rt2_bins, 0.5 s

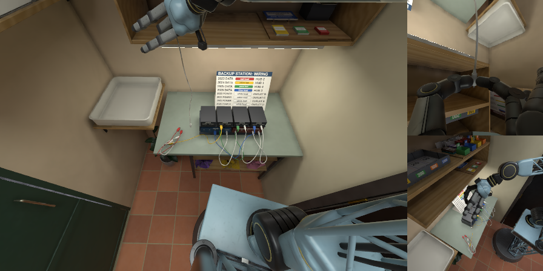R 540 491 684, 48 66 -58, -81 59 0, 3, tips 0 -16 158, 30 126 155, 0 11 160, -30 121 161. Base. Camera 8 223 899, 53 16 -83, 28 -96 0

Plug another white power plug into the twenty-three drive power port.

0 128 126 128 130 126 127 255 128 128 128 128 128 128 128 128 128 128 128 128 128 128 128
